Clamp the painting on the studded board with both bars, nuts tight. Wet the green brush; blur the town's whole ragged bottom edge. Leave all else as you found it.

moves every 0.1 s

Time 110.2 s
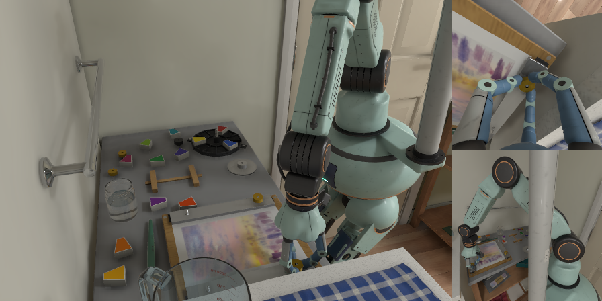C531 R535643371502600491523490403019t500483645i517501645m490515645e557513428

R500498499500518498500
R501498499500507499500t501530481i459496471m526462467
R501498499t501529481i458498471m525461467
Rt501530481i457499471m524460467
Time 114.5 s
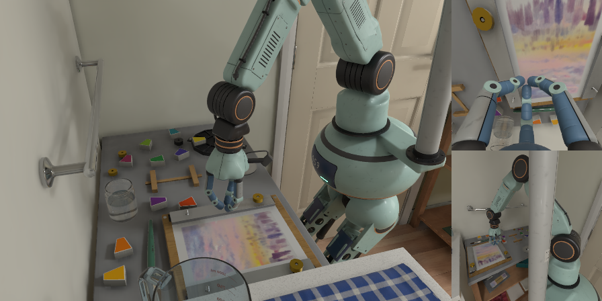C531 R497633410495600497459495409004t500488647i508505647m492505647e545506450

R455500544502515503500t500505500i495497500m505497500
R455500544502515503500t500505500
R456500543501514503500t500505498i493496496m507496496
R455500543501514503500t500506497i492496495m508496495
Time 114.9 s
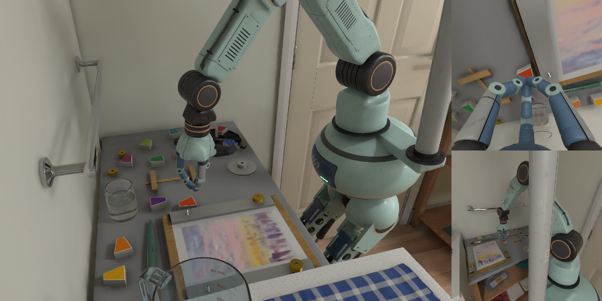C531 R477633429491600500440495420000t500492648i506503648m493503648e538509457

R454501544501515503500i493496496m507496496
R455501543501515504500i493496496m507496496
R455501544501515504500
R455501543501514504500
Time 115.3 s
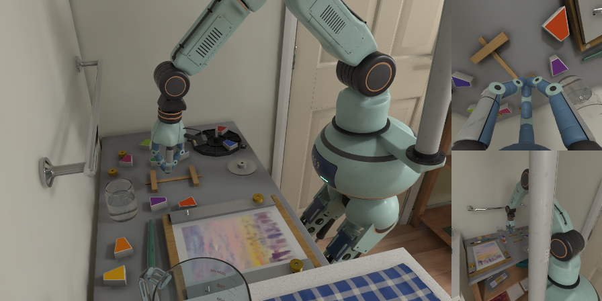C531 R457633449487599503424492436000t500492647i506503648m494503648e529515465

R456502542501514504500
R456502543500515504500
R455502544500515504500i494496496
R455503543500514504500
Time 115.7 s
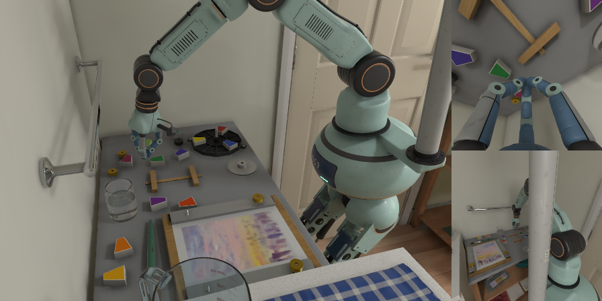C531 R438634468483598507412488454000t500492647i506503648m494503648e520524472

R456504542500514505500
R459505539500513505500m506496496
R464505534499511504500
R474506525499508503500
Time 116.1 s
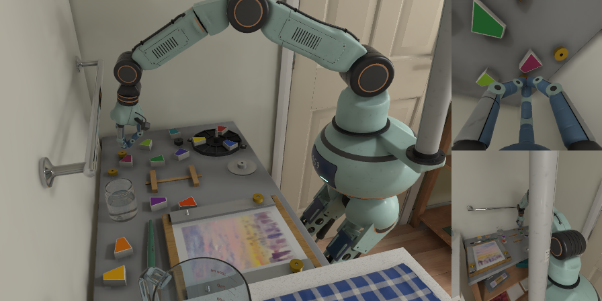C531 R420636486480597510405483472000t500492647i506503648m494503647e512538480

R483506516500505502500
R492504507t500504498
R497501501501501501500
hold
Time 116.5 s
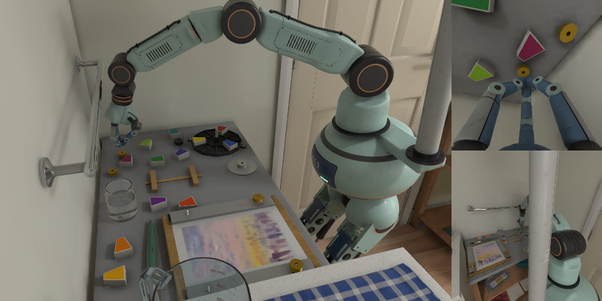C531 R416638490479597511404482477000t500492647i506503648m494503647e509543482

R500500499500500501500
hold
hold
R499506501i495496497
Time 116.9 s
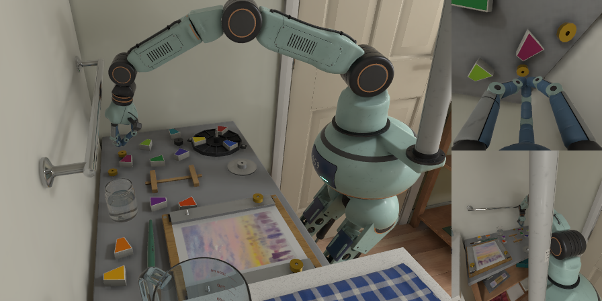C531 R416638490478597511405481477000t500492647i506503648m494503647e509543482

R497511501
R495515501
R495515502
R499513503
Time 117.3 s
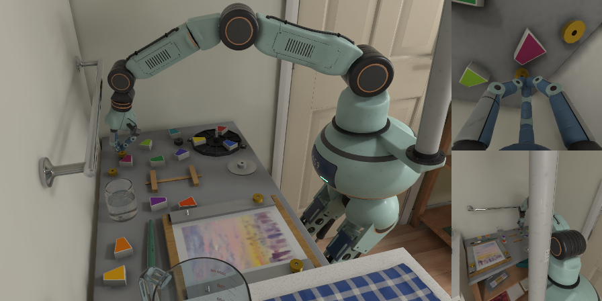C531 R414643491478597511405481477000t500492647i506503648m494503647e507548482

R502509504m505497497
R507505507
R512503509t500509495i488493492m512493492
R515503510t500520487i474484478m527484478
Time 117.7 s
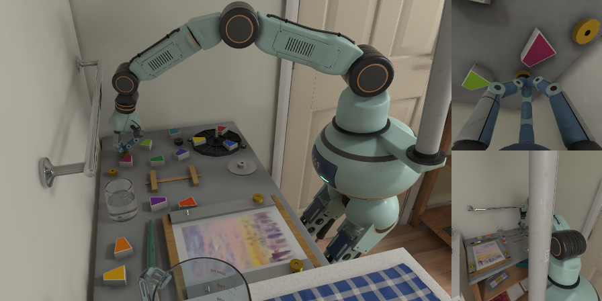C531 R416645493478597511405481477000t500493647i506504648m493504647e508546484

R514503510t500530477i463478461m537478461
R512503508t500531476i463478459m538478459
R510502506i463478460m538478460
R506502504
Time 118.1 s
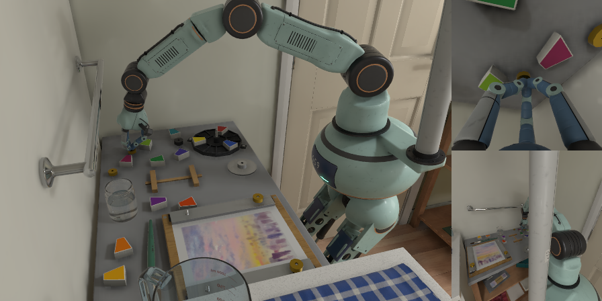C531 R421646496478597511405480477000t500495645i504504646m495503646e510540485

Rt500530477
hold
hold
R501497500
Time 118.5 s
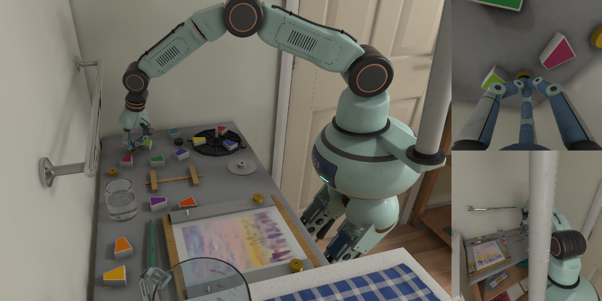C531 R422646497478597511405481477000t500495645i504503646m495503647e511540485

R503491499
R503487498i463478460
R503487498
R502492499
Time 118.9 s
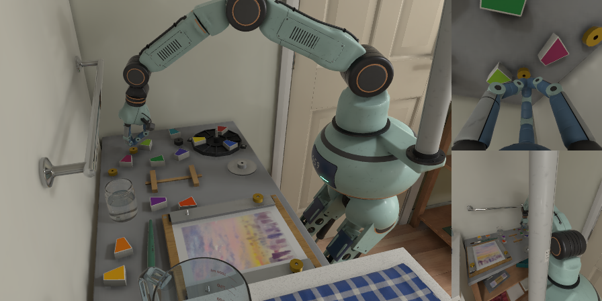C531 R424641496478597511405481477000t500495645i504503646m495503646e512536485

hold
hold
hold
R500495500t500525480i467480466m534481466
R500491500499501499500t500507492i485491485m515492485
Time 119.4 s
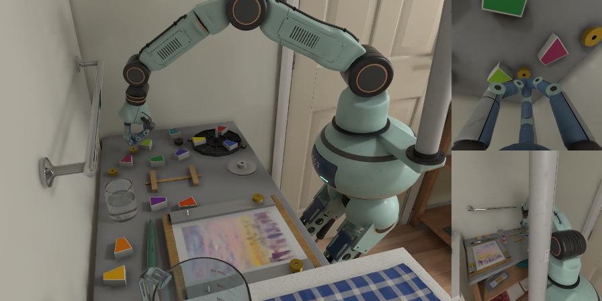C531 R424640496478597511405481477000t500495645i505503646m495503646e513535485

R499492501496506497500t500484499i511506498m490507498
R499496502494511494500t500477502i521512501m480513501
R499499503493515492500
R498499503492516492500
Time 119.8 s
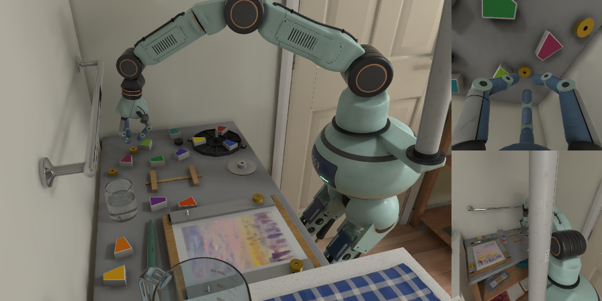C531 R424637497485599507402486489026t500477646i517510645m483510645e511539487

R499500502494512493500t500497500
R500500501496508495500i501501500m499500500
hold
R500500500499502499500t500501500
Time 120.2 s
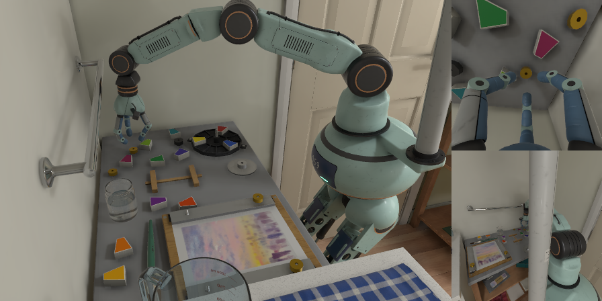C531 R424637498494600501400494507042t500471646i525515647m475515647e509545489

Ri499499500
R500501500500500500500m501499500
hold
hold
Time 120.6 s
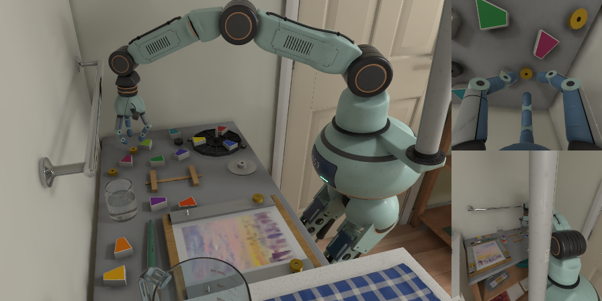C531 R424637497495600500400495507040t500472646i524514647m476514647e508546489

R499508500
R498517501
R498522501501500500500
R498522501
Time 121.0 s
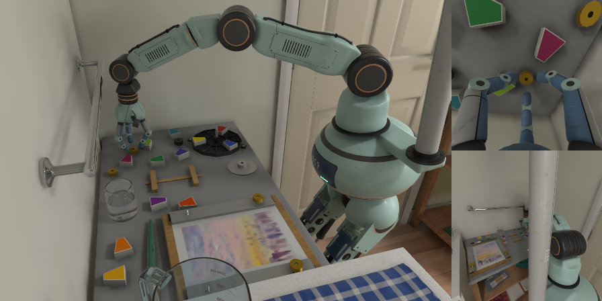C531 R423645498495600501400495507040t500472646i524514647m476514647e507550489

R499517500
R499511500
R500505500
R500502500
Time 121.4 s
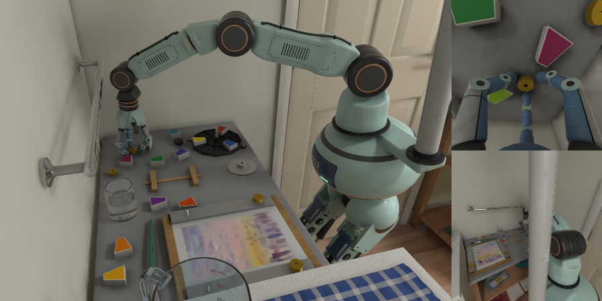C531 R423649498495600501400495507040t500472646i524514647m476514647e506553489

hold
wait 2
Rt500510500i495497500m505497500
hold
Rt500504500i495497500m505497500
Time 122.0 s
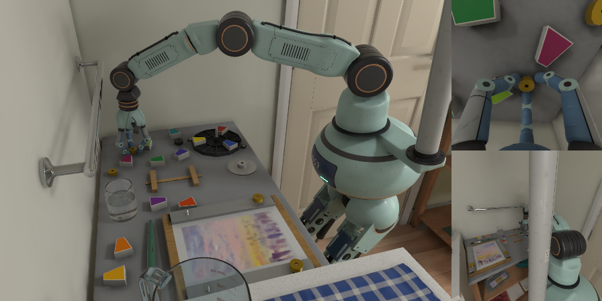C531 R423649498495600501400495507028t500480646i520512647m480512647e506553489

Rt500503500i495497500m505497500
Rt500501500i498499499m502499499
Rt500513494i484491491m516491491
Rt500524487i471484480m529483480
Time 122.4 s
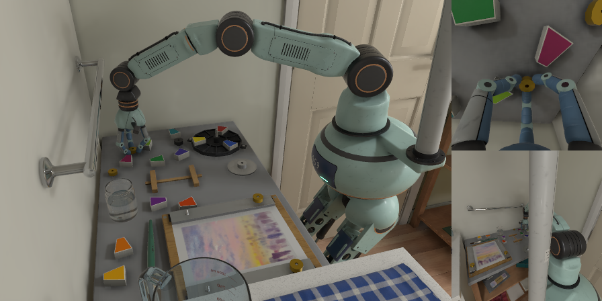C531 R423649498495600501400495507021t500482646i517509645m483510646e506553489

Rt500527483i468481475m533481474
R500496500t500527484i469482476m533481474
R500488500t500526484i470483477
R503478496500499500500
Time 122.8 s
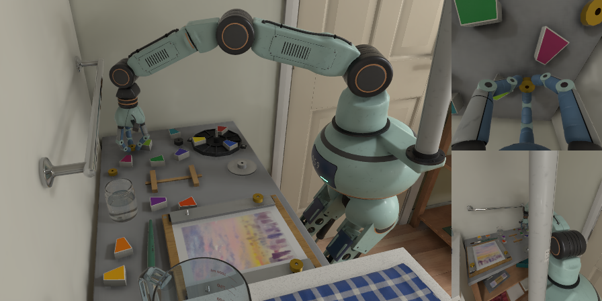C531 R423646498495600501400495507019t500484645i515508645m483510646e506552489

R507470490500498500500
R514469478500495500500
R523473464500492500500
R530479454500490499500
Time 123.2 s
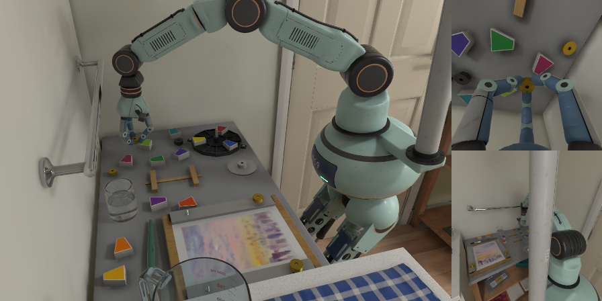C531 R429634488494600501400494500019t500484645i515509645m483510646e512537484

R532485450500489499500
R533489449500489499500t500525485i470484478
R533491449500489499500
R533493448500489499500
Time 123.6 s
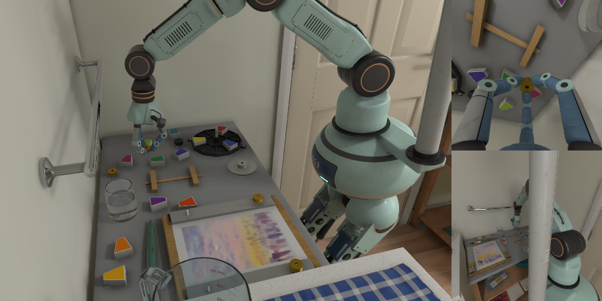C531 R444629463495600500402495481020t500484645i515509645m483510646e521523473

R534494447500489499500
R534496448500488499500
R533497448500488499500
R533498448500489499500
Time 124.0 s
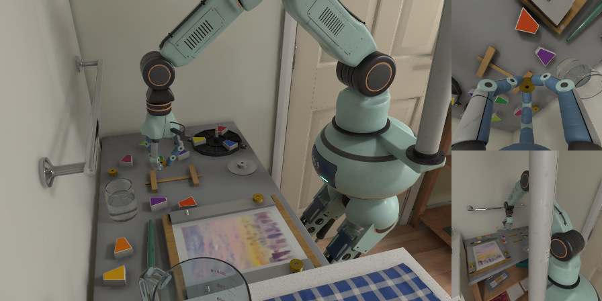C531 R457627443495600500406496466020t500484645i515509645m483510646e529515463

R533499449499489499500
R533501450499489499500
R530503454500490499500
R523504464500492499500i470485479
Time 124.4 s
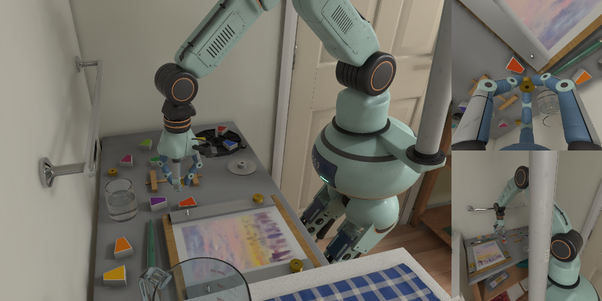C531 R472628419496600500414497450020t500484645i515509645m483510646e535513454

R515505476499495499500
R509504487499497499500
R504502495
hold
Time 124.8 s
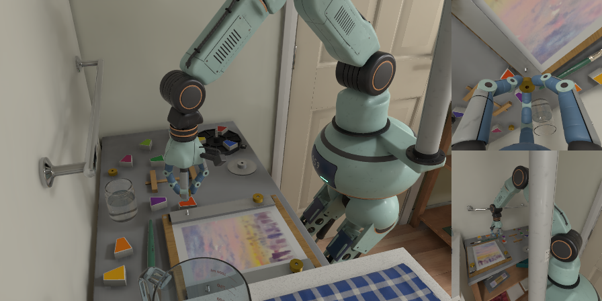C531 R476629414497600499416497447020t500484645i515509645m483510646e536513451

hold
hold
hold
R500506500501500500500
R500513500
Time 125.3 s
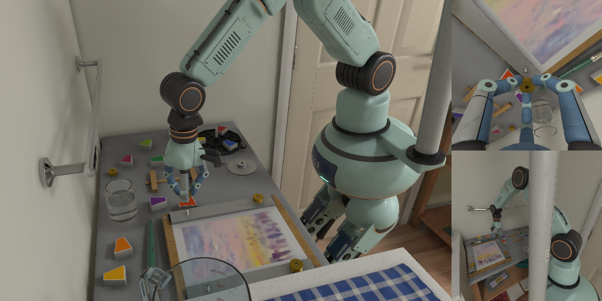C531 R476630414497600499416497447020t500484645i515509645m483510646e536514450

R500518500502500501500
R501520500502500501500
R501516499t499524485i471485480m533482475
R500510500501500500500
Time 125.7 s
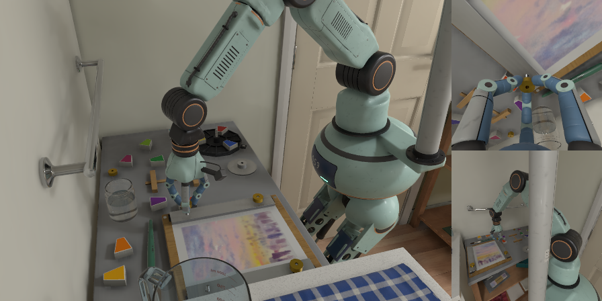C531 R476638414497600502416498446020t500484645i515510645m483510646e533518448

R500508500
R500507500t499525485i470484479m534481474
R500507500
R500507500t499525484i469484477m534480472
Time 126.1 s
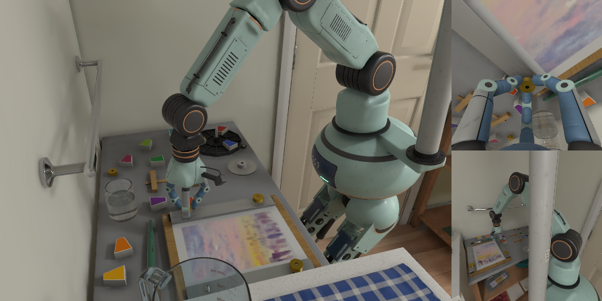C531 R476641414497600502416498446020t500484645i515510645m483510646e532520447

hold
Rt499525484i470484478m534481473
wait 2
R499501500t500514493i483491491m520489489
Rt500501500i499500500m501500500
Rt500498500i502501500m498501500
Rt500496500i503502500m497502500
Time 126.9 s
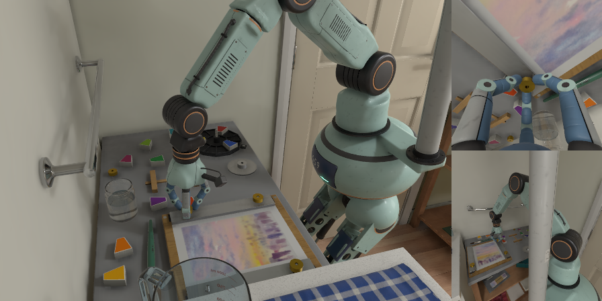C531 R476642414497600502416498446024t500481646i517511645m481511646e532520447

Rt500494500i505503500m495503500
Rt500492501i506503501
hold
hold
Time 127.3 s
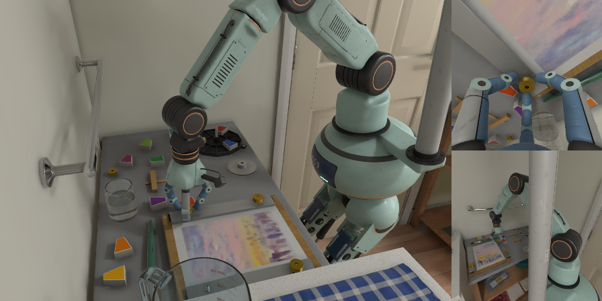C531 R476642414497600502416498446037t500474646i523513646m477513646e532520447

R494499503499500499500
R482499508498500497500
R484500504
R499501492
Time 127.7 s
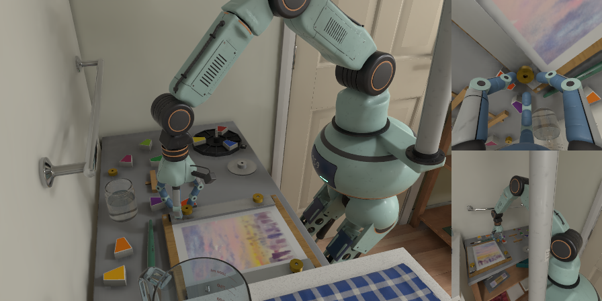C531 R471642415500600500415500447038t500473646i523514646m476513646e529523448

R511500479500500500500
R514499472
R512500483t500505499
R511501508
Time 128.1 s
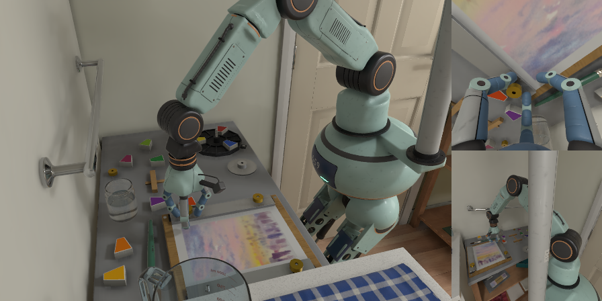C531 R476642407499600501415500447038t500472647i523514646m476513646e531523444

R513500525t500501500
R516500529
R508500520t500499500m502495499
R488500505m503495499
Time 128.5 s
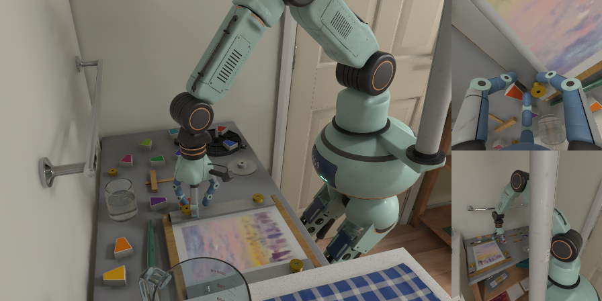C531 R481642417499600500416499447039t500473647i523514646m476515646e533517449

R472500499m501498500
R468501500m500499500
R479501497
R501500487i497500500
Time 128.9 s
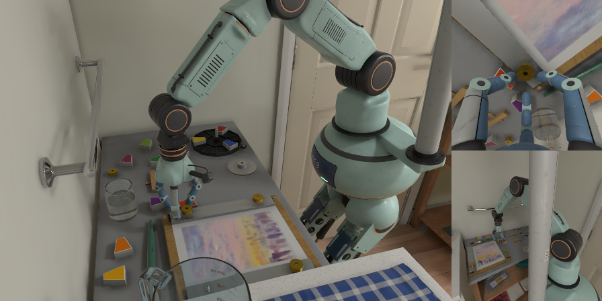C531 R470642416500600500415500447039t500473647i524514646m477513646e528523449

R515499477i499500500
R517500471t500501500
R513500482t500505499
R511501507
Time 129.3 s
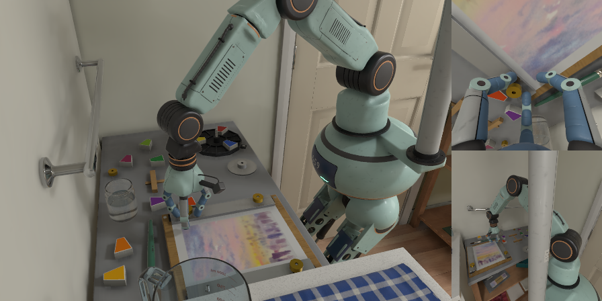C531 R476642408499600501416500446038t500473647i523514647m477513646e531523444

R513500525
R517500529
R509500521m501495500
R488500506m502495499
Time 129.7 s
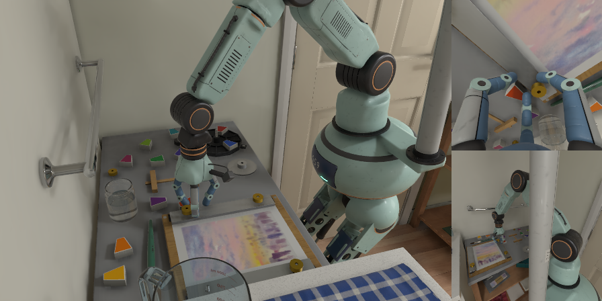C531 R480642417499600500416499446039t500473647i523514647m476514647e533517449

R472500498m501499500
R467501499
R479501497
R502500487i497500500
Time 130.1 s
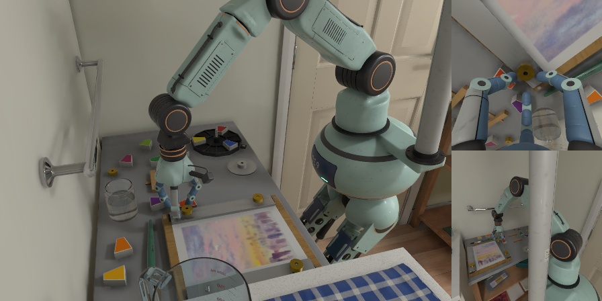C531 R470643416500600500415500447038t500473647i524514647m477513647e528523449

R515499477i499500500
R517500471
R513500482
R511501507
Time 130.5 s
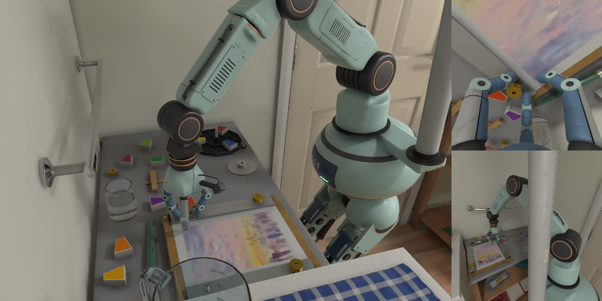C531 R476643407499600501415500447038t500473647i523514647m477513647e531523444

R512500525
R516500529
R509500520m501495499
R488500505m502495499
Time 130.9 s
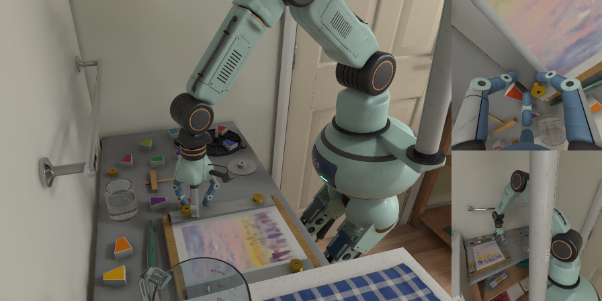C531 R481642417499600500416499447039t500473647i523514647m476515647e533517449

R472501499m501498500
R468501500m500499500
R479500497m500501500
R501500487i497500499
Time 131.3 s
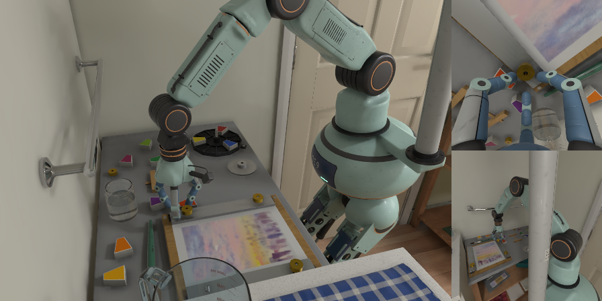C531 R470643416500600500415500447038t500473647i524514647m477513647e528524449

R515500476i499499500
R517500471500500500500
R510500484
R504501511t500503499
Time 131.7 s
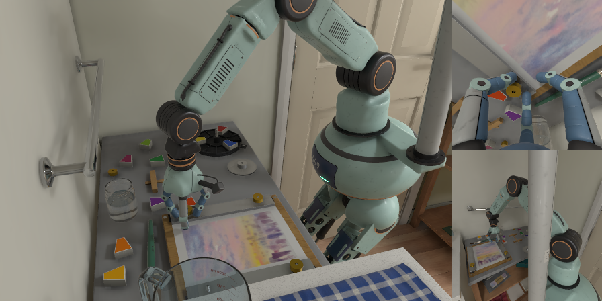C531 R475643408500600501416500446038t500473647i523513647m477514647e531523444

R500500523t500501500
R499499515
R500500503t500499500
hold
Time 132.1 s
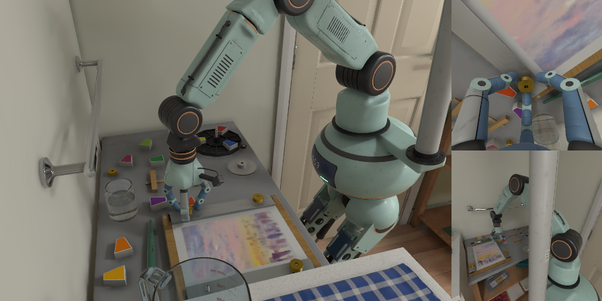C531 R475643414500600500415500447038t500473647i523513647m477514647e530521447

hold
hold
R501500488
R502500480
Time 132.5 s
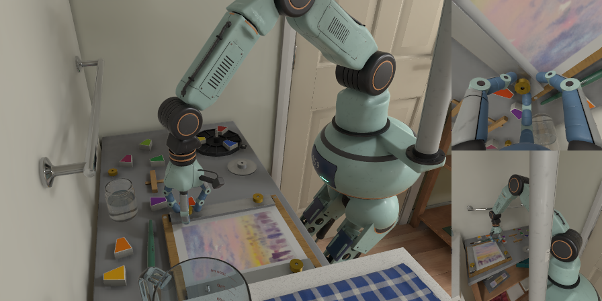C531 R476643410500600500415500447038t500472647i523513647m477514647e531522446

R505500493
R509500513
R514499524
R514500525m500496500
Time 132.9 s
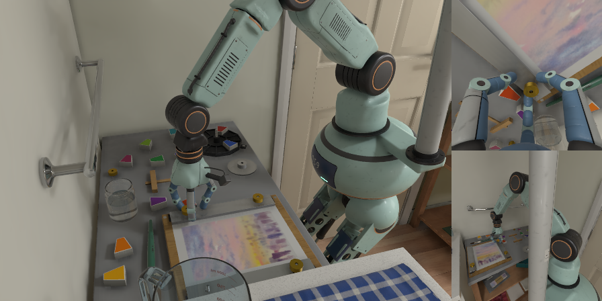C531 R480642416500600500415500447040t500472647i523513647m475517647e532519448

R499500513m502494499
R479500501m501498499
R469501498
R470500499
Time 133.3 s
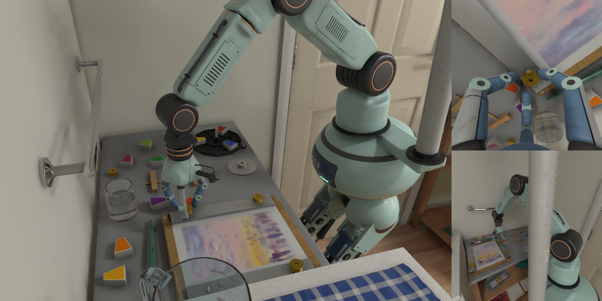C531 R472643417500600500416500446040t500472646i527513648m476513646e530521449

R489500492
R509500481i497500499
R517500474i499500499
R516500474t500503500
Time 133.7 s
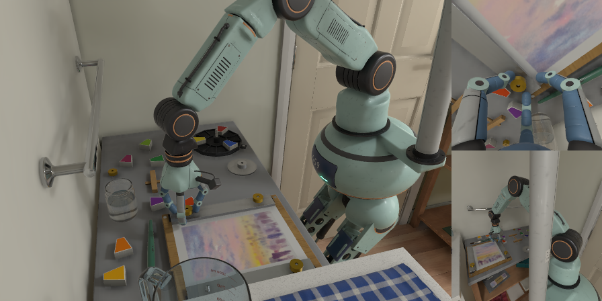C531 R474642411500600501415500447040t500469647i523513647m476513646e530523446

R512501494t500505499
R511500518
R514499528t500501500
R515500526m500497500
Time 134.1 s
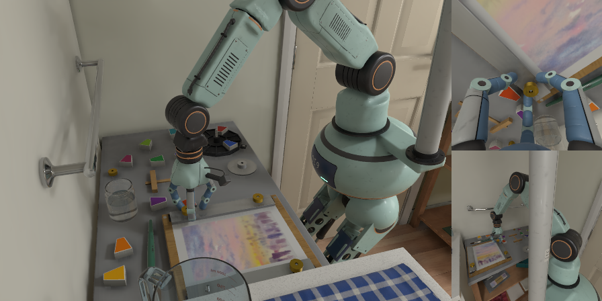C531 R480643416500600500415500447039t500474647i523513646m475516647e532519448

R499500513t500499500m502495499
R478500501
R468501498m501500500
R470500499
